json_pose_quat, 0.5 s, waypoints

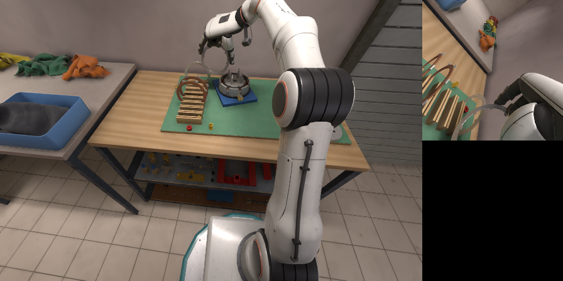R 782 213 959, 40 7 -91, 20 97 16, 90, tips 21 -9 177, 21 140 178, 9 64 89, -14 61 80, -31 59 72. Base. Head 5 52. Camera 17 164 1313, 62 6 -78, 9 -100 0
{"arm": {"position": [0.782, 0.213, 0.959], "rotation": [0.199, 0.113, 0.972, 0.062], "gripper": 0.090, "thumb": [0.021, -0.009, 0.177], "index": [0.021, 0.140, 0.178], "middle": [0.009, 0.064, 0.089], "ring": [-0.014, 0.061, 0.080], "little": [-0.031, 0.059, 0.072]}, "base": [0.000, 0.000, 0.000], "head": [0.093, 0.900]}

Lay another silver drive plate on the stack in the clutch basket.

{"arm": {"position": [0.784, 0.173, 0.959], "rotation": [-0.009, 0.286, 0.947, 0.143], "gripper": 0.074, "thumb": [0.022, 0.005, 0.180], "index": [0.021, 0.124, 0.181], "ring": [-0.014, 0.061, 0.079]}}
